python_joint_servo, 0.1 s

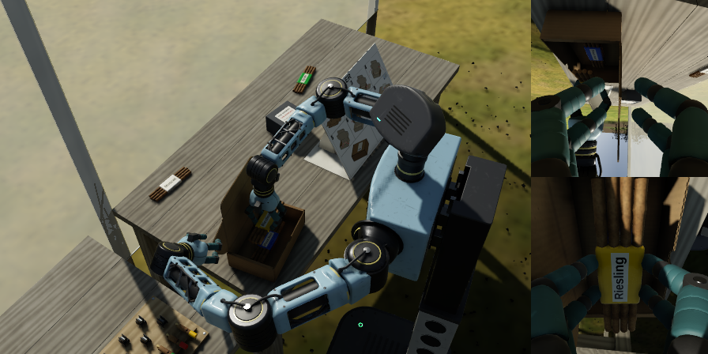R joints 87 15 -101 91 87 -78 -104, 443 2 131, 0 0 -100, -100 0 0, 39, tips 19 -27 130, 19 28 131, -19 28 131, -19 -27 131. L joints 88 57 -100 81 138 -65 -171, 523 199 206, -2 -72 -69, 100 0 -3, 28, tips 19 22 131, 19 -22 131, -19 -22 131, -19 22 131. Torso joints 728. Base. Camera -68 917 1495, 32 -58 -75, -90 -43 -6
right.servo_j([1.518, 0.268, -1.764, 1.587, 1.513, -1.361, -1.812])
right.gripper.move(0.039)
right.move_thumb(0.019, -0.027, 0.130)
right.move_index(0.019, 0.028, 0.131)
right.move_middle(-0.019, 0.028, 0.131)
right.move_ring(-0.019, -0.027, 0.131)
left.servo_j([1.530, 0.997, -1.747, 1.415, 2.403, -1.143, -2.982])
left.gripper.move(0.028)
left.move_thumb(0.019, 0.022, 0.131)
left.move_index(0.019, -0.022, 0.131)
left.move_middle(-0.019, -0.022, 0.131)
left.move_ring(-0.019, 0.022, 0.131)
torso.move(0.728)
base.move(0.000, 0.000, 0.000)

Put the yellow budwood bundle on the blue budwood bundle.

right.servo_j([1.493, 0.261, -1.783, 1.573, 1.491, -1.336, -1.813])
right.gripper.move(0.024)
right.move_thumb(0.019, -0.015, 0.128)
right.move_index(0.019, 0.010, 0.126)
right.move_middle(-0.019, 0.010, 0.126)
right.move_ring(-0.019, -0.010, 0.126)
left.servo_j([1.531, 0.997, -1.748, 1.416, 2.401, -1.141, -2.980])
